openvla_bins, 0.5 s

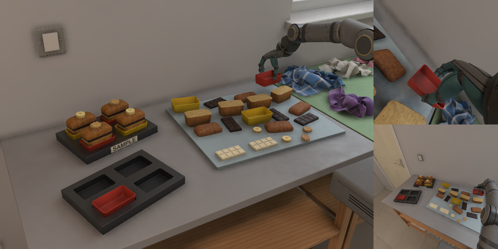R 314 -193 1521, -1 86 51, -57 -42 70, 52, tips 13 6 104, 18 70 105, 4 71 105. Base. Camera 693, 1 -86 -51

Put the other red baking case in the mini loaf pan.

128 119 122 128 128 128 119 128 128 128 128 128 128 128 128 128 128 128 128
